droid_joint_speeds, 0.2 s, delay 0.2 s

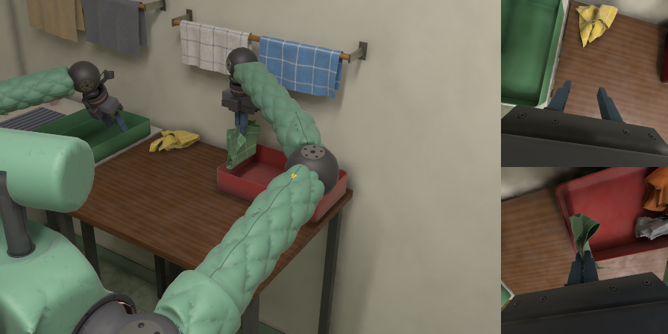R joints 100 3 -86 59 -84 99 -123, 914 165 176, 0 0 -100, 0 -100 0, 3. L joints 118 77 -105 112 84 -76 36, 744 510 163, 47 0 -88, 0 -100 0, 50. Torso joints 456. Camera -357 -710 903, 73 48 -48, 56 -83 2

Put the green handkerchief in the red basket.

[-0.07, -0.04, -0.04, -0.06, -0.04, -0.07, -0.03, 0.97, 0.00, 0.00, 0.00, 0.00, 0.00, 0.00, 0.00, 0.55, 0.000]
